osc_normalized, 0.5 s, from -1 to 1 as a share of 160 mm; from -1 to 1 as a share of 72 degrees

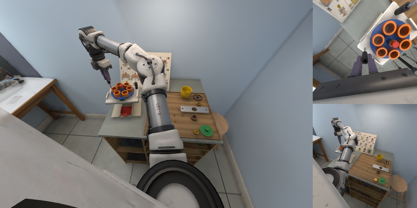R 613 531 1034, 1 0 -100, -15 -99 0, 17. Base. Camera 242 32 1399, 61 28 -74, 41 -91 0

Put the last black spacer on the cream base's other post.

[-0.002, -0.007, -0.279, 0.000, 0.000, 0.000, 0.83, 0.000, 0.000, 0.000]
